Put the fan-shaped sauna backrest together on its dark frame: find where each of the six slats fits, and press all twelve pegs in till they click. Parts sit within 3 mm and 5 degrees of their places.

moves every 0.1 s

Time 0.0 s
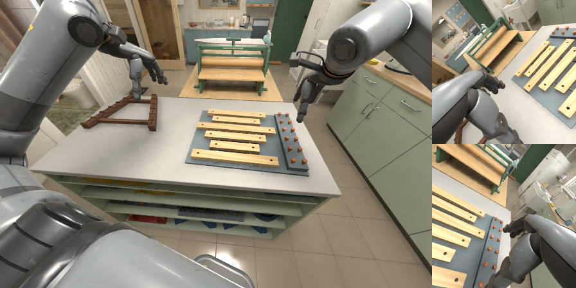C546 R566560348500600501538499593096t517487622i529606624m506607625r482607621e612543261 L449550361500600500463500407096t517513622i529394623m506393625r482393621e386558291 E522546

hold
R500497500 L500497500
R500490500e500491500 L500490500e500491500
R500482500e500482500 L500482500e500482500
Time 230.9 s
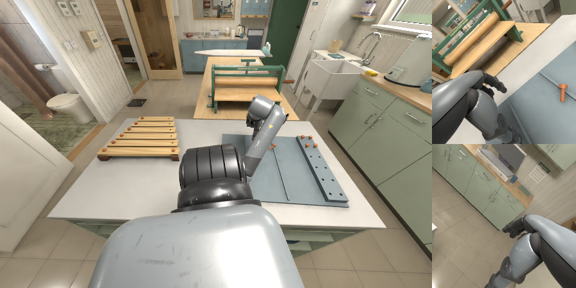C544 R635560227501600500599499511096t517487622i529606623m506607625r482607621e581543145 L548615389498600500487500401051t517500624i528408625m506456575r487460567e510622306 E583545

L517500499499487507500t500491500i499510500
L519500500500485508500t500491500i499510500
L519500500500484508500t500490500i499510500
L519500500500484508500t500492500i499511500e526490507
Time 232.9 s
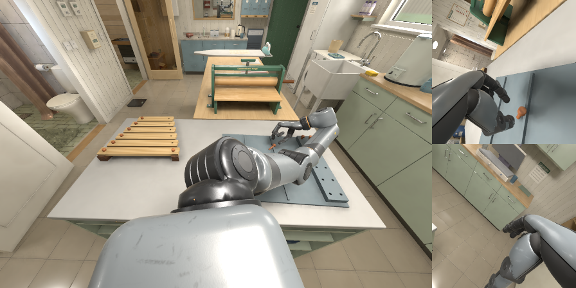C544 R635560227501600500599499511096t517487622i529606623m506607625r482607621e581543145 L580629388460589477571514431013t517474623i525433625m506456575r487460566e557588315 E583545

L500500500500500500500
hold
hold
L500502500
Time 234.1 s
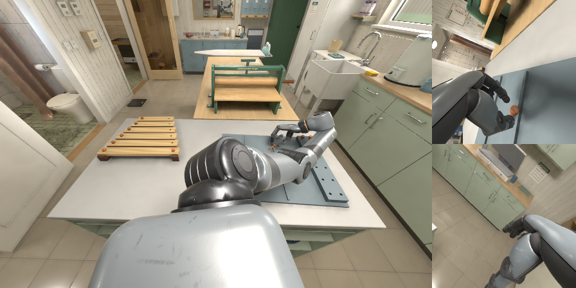C544 R635560227501600500599499511096t517487622i529606623m506607625r482607621e581543145 L580634388460589477571514431013t517474623i525433625m506456575r487460566e557588316 E583545

L500506500
L500505500500501500500
L500505500
L500505500
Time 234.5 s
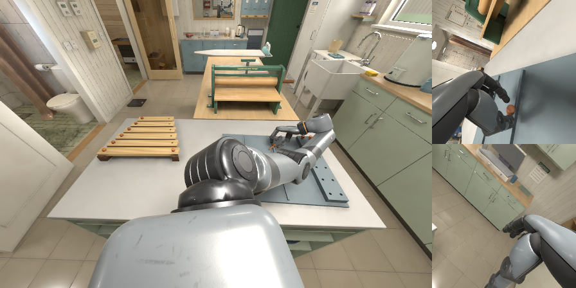C544 R635560227501600500599499511096t517487622i529606623m506607625r482607621e581543145 L580636388459589477570514430013t517474623i525433625m506456575r487460566e556589316 E583545

L500505500
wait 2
L500500500
hold
Lt500497500i500503500
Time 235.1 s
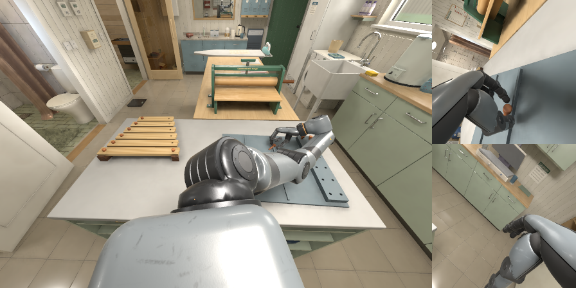C544 R635560227501600500599499511096t517487622i529606623m506607625r482607621e581543145 L580638388459589477570514430013t517474623i525433625m506456575r487460566e556589316 E583545

Lt500495500i500505500
Lt500495500
Lt500496500i500505500
Lt500496500i500505500
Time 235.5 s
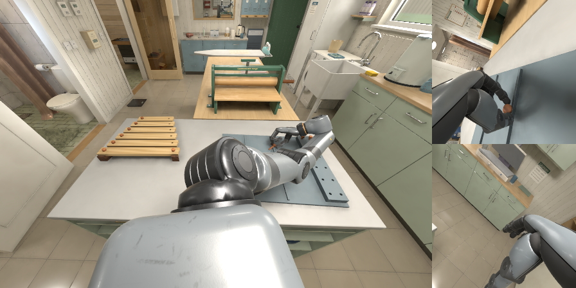C544 R635560227501600500599499511096t517487622i529606623m506607625r482607621e581543145 L580638388459589477570514430005t517469624i525438625m506456575r487460566e556589316 E583545

Lt500496500i500505500
Lt501497499i500504498
Lt501492497i499508496m500500497r500500498
Lt502488496i499512495r500500497
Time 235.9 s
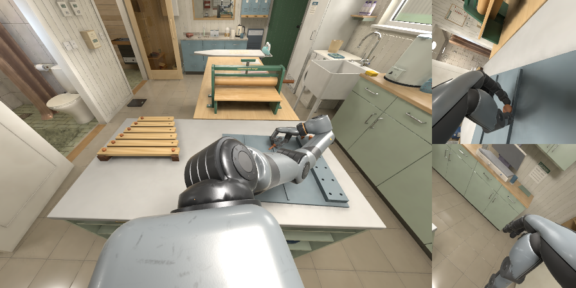C544 R635560227501600500599499511096t517487622i529606623m506607625r482607621e581543145 L580638388460589477570514430004t516468623i525440624m506456573r487460565e556589316 E583545

Lm500500497
Lm500500497r500500497
Lm500500497r500500497
Lm500500497
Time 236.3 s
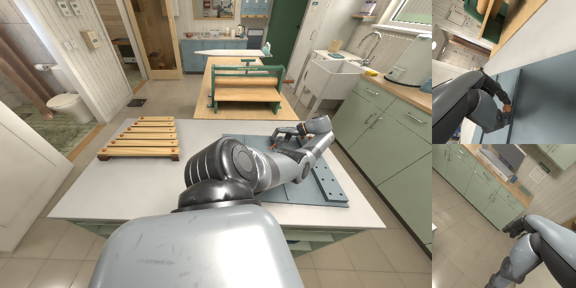C544 R635560227501600500599499511096t517487622i529606623m506607625r482607621e581543145 L580638388459589477570514430003t516468623i525440624m506456570r487460562e556589316 E583545

L500499500m500500497r500500497
L500495500
L500490500m500500497r500499497
L500488499
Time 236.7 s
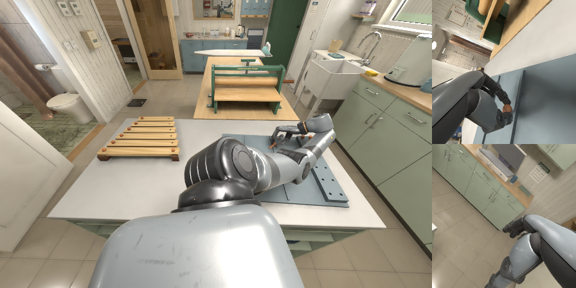C544 R635560227501600500599499511096t517487622i529606623m506607625r482607621e581543145 L580635388460589477570514430003t516468623i525440624m506456566r487459558e556589316 E583545

L500488499m500500497r500499498
L500489500
L500488500
L499488500m500499499r500499499
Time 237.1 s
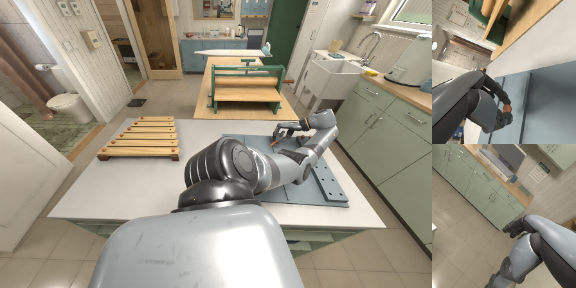C544 R635560227501600500599499511096t517487622i529606623m506607625r482607621e581543145 L580630388460589477570514430003t516468623i525440624m506456564r487458557e557589315 E583545

L500489500
L500489500
L500488500500499500500
L499489500
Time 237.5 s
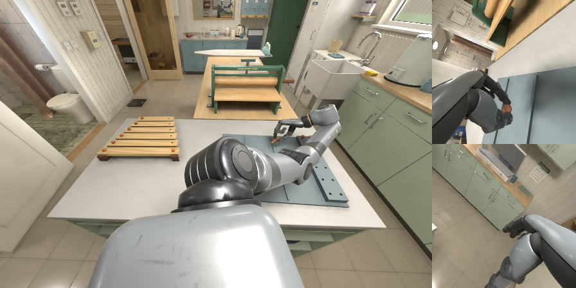C544 R635560227501600500599499511096t517487622i529606623m506607625r482607621e581543145 L580625388460589477571514431003t516468623i525440624m506455563r486458556e557588315 E583545

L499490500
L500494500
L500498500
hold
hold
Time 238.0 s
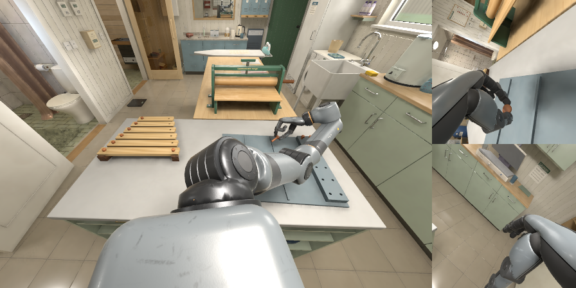C544 R635560227501600500599499511096t517487622i529606623m506607625r482607621e581543145 L580623388460589477571514431003t516468623i525440624m506455563r486458556e558588315 E583545

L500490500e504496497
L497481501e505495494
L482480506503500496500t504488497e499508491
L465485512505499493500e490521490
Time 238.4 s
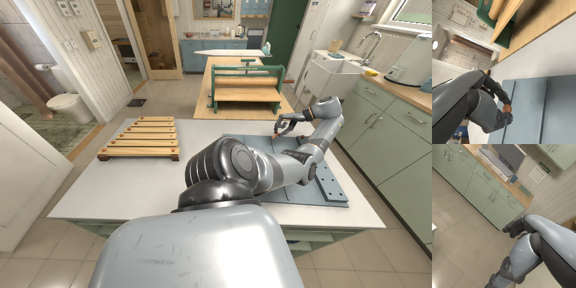C544 R635561227501600500599499511096t517487622i529606623m506607625r482607621e581543145 L577617389462590479571514431000t517465622i524444623m506455563r486458556e558588313 E583545

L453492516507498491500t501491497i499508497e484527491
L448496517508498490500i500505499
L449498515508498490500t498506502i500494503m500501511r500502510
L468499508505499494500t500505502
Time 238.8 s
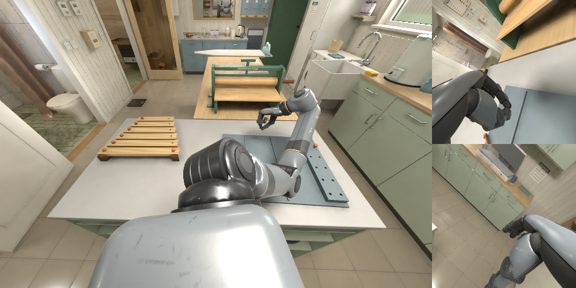C544 R635561227501600500599499511096t517487622i529606623m506607625r482607621e581543145 L556614397477597488575510434000t517460621i524448623m506456565r487458558e551600309 E583545

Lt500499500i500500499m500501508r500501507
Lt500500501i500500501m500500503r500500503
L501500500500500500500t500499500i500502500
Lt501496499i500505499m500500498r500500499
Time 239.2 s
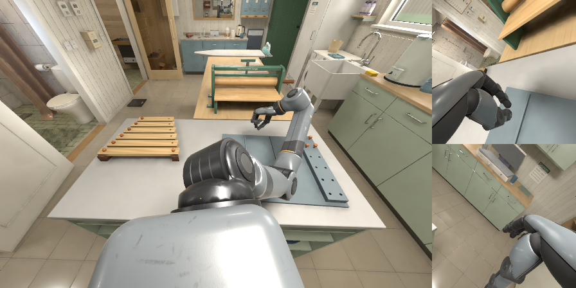C544 R635561227501600500599499511096t517487622i529606623m506607625r482607621e581543145 L553614397479597489575509434000t517462623i524445625m506457574r487460566e549601309 E583545

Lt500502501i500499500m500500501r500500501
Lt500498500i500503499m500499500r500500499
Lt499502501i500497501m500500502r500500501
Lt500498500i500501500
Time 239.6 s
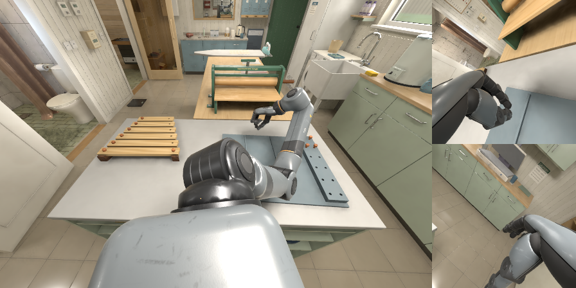C544 R635561227501600500599499511096t517487622i529606623m506607625r482607621e581543145 L553614397479597489575509434000t517462623i524447624m506456574r487460566e550601309 E583545

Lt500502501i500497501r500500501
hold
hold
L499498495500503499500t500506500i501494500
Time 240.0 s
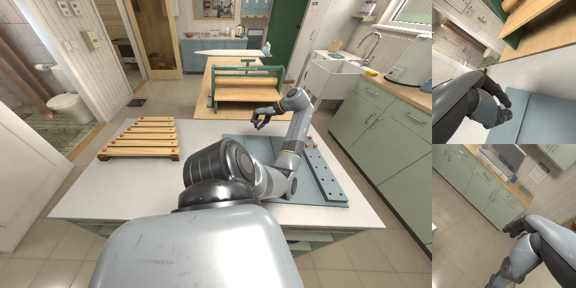C544 R635561227501600500599499511096t517487622i529606623m506607625r482607621e581543145 L554614397479597489575509434000t517463624i524445625m506457575r487460567e550601309 E583545

L499496490500506498500t500511500i501489500
L498493485501509497500
L498491480501512496500t500507500i501493501
L498490477501514495500
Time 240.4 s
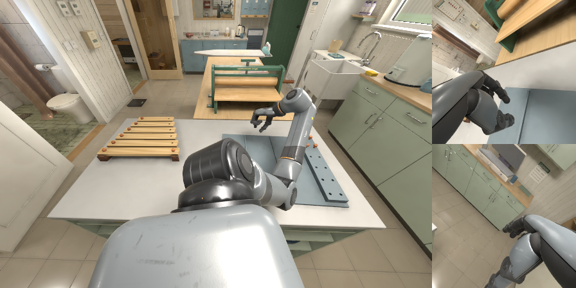C544 R635561227501600500599499511096t517487622i529606623m506607625r482607621e581543145 L553612391482598493566506425011t517473624i525434625m506457575r487460567e548605302 E583545

L498489475500515494500i500499500
L497488475500516494500
L497488475501516495500
L497489475501515495500e489510481
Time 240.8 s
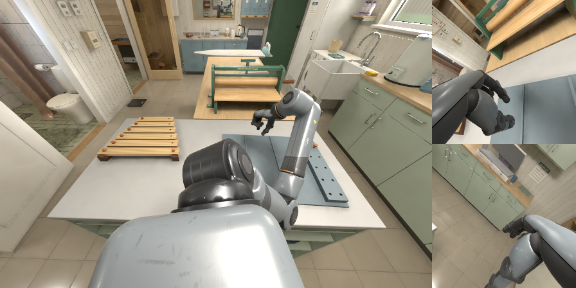C544 R635561227501600500599499511096t517487622i529606623m506607625r482607621e581543145 L552607380490599498546502411013t517474624i525433625m506457575r487460567e546609290 E583545

L497489475500516494500e485512487
L497488475500516494500e483512491
L497488475500515495500e483511493
L497488473500510496500e482511497
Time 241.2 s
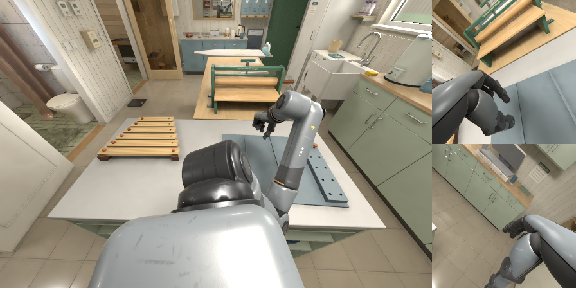C544 R635561227501600500599499511096t517487622i529606623m506607625r482607621e581543145 L551601369498600500524501403013t517474624i525433625m506457575r487460567e538615286 E583545

L498488471500505498500e482510502
L499489476e485508506
L499492485499500500500e491504507
L499497493e497501505
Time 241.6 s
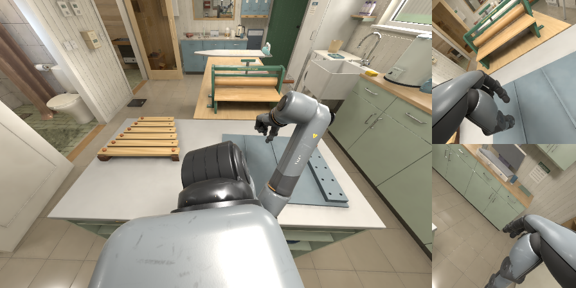C544 R635561227501600500599499511096t517487622i529606623m506607625r482607621e581543145 L551597359500600501519501402013t517474624i525433625m506457575r487460567e531618287 E583545

Le500500502
hold
hold
L499502498501502502500
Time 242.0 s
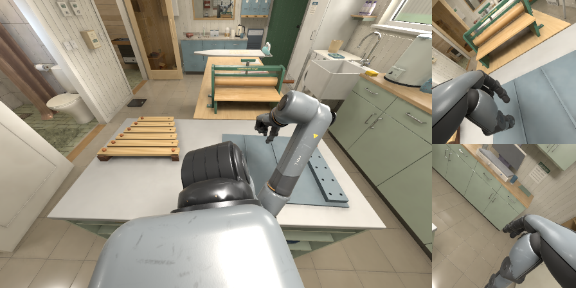C544 R635561227501600500599499511096t517487622i529606623m506607625r482607621e581543145 L551597359500600500519500402013t517474624i525433625m506457575r487460567e531618287 E583545

L497505495502504504500e484507499
L495508492503507506500e473511499
L493511490504509508500e465512497
L492514488504511509500e458512496
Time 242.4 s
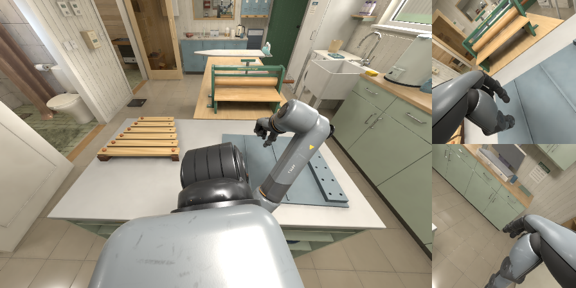C544 R635561227501600500599499511096t517487622i529606623m506607625r482607621e581543145 L548600356491599505509506401013t517474624i525433625m506457575r487460567e520623286 E583545

L492516487504512510500e453510497
L492516487505512510500e451507499
L492515487505513510500e450504499
L491515486505513511500e452501497
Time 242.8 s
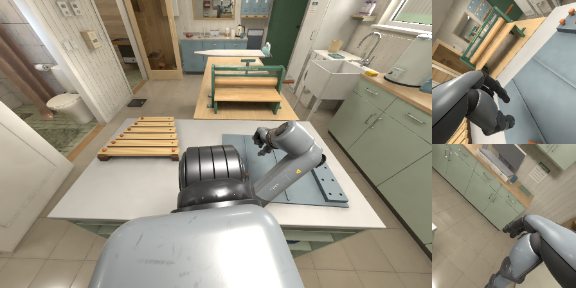C544 R635561227501600500599499511096t517487622i529606623m506607625r482607621e581543145 L544607350477596516488514402013t517474624i525433625m506457575r487460567e499626286 E583545

L491516486505512510500e453497497
L491516487505512510500e454494496
L491516487505512511500e457491494
L491516487505512511500e459489494
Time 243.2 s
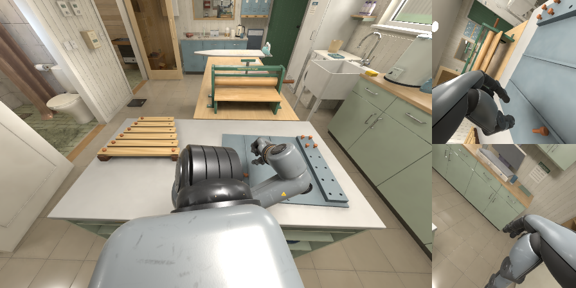C544 R635561227501600500599499511096t517487622i529606623m506607625r482607621e581543145 L540614345466589529467518407013t517474624i525433625m506457575r487460567e478623284 E583545

L492517488505512510500e460486496
L493517488505512510500e461484500
L493519488504511509500e463482509
L492525488502507506500e466482513
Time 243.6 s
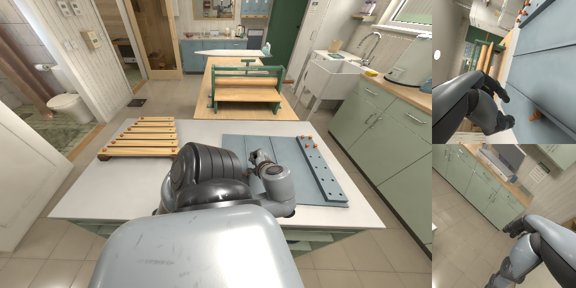C544 R635561227501600500599499511096t517487622i529606623m506607625r482607621e581543145 L537622339459580543448519416013t517474624i525433625m506457575r487460567e461616285 E583545

L493529488501503503500e473483514
L495524491500501501500e483488514
L498517495e491494509
L499509498
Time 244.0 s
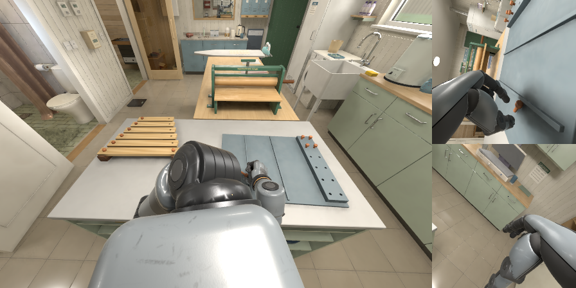C544 R635561227501600500599499511096t517487622i529606623m506607625r482607621e581543145 L534632335458579545445518418013t517474624i525433625m506457575r487460567e453611290 E583545

hold
hold
hold
L500503500
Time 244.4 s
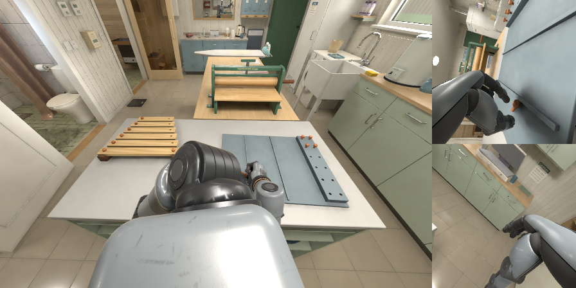C544 R635561227501600500599499511096t517487622i529606623m506607625r482607621e581543145 L534633335458579545445518418013t517474624i525433625m506457575r487460567e452611290 E583545

L501507500500501500500
L501509500
L500508500500501500500
L500508500
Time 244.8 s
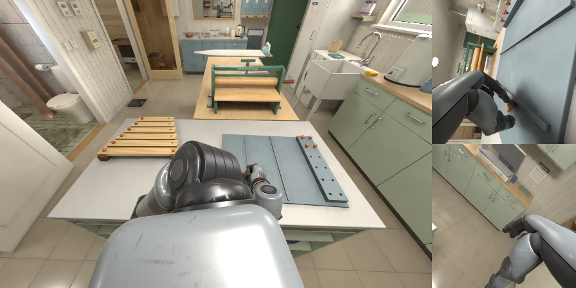C544 R635561227501600500599499511096t517487622i529606623m506607625r482607621e581543145 L534636335459579545444518419013t517474624i525433625m506457575r487460567e452610290 E583545

L500508501500501500500
L498505503
L496502505
L494501506
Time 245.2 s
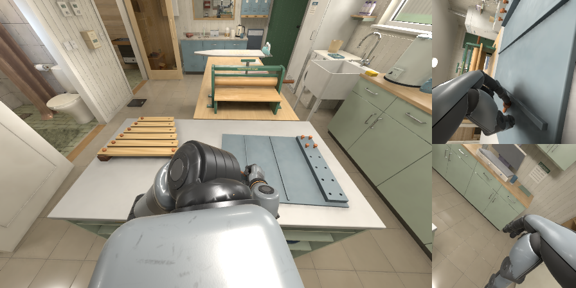C544 R635561227501600500599499511096t517487622i529606623m506607625r482607621e581543145 L533638337459579546444518419013t517474624i525433625m506457575r487460567e450609290 E583545

L494501506500501500500
L494501506
L495501505
L497500503
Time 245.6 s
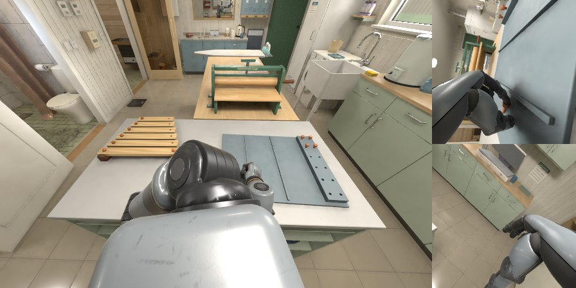C544 R635561227501600500599499511096t517487622i529606623m506607625r482607621e581543145 L531639339460579546443517420013t517474624i525433625m506457575r487460567e447607290 E583545

hold
hold
hold
L503500503501498500500
L506499506501497500500
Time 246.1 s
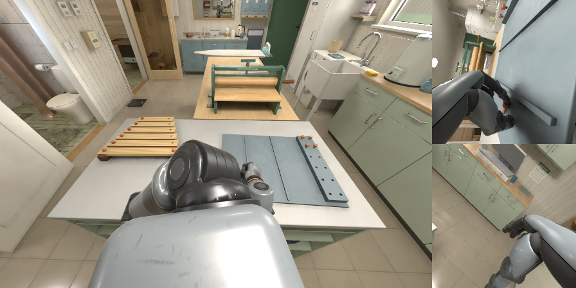C544 R635561227501600500599499511096t517487622i529606623m506607625r482607621e581543145 L531639340459579546444518419013t517474624i525433625m506457575r487460567e448607291 E583545

L507499507500497500500
L506500507500497500500
L503500508500496500500
L500501508500497500500
